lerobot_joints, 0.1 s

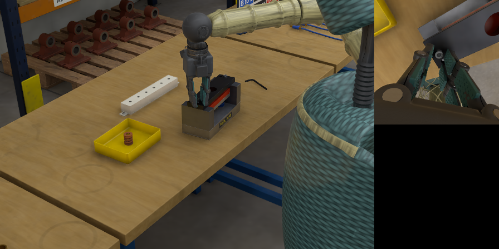R joints 103 39 87 112 102 91 98, 665 -70 140, 0 0 -100, -43 -90 0, 22. Torso joints 562. Base. Camera -605 1041 1051, 66 -55 -51, -65 -76 -3
{"j1.pos": 103.4, "j2.pos": 38.5, "j3.pos": 86.8, "j4.pos": 111.5, "j5.pos": 101.7, "j6.pos": 91.0, "j7.pos": 98.1, "grip.pos": 20, "t1.pos": 561.7, "forward.pos": 0.0, "left.pos": 0.0, "turn_left.pos": 0.0}

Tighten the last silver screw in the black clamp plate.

{"j1.pos": 102.5, "j2.pos": 39.2, "j3.pos": 87.9, "j4.pos": 112.0, "j5.pos": 101.3, "j6.pos": 91.9, "j7.pos": 73.1, "grip.pos": 24, "t1.pos": 561.6, "forward.pos": 0.0, "left.pos": 0.0, "turn_left.pos": 0.0}
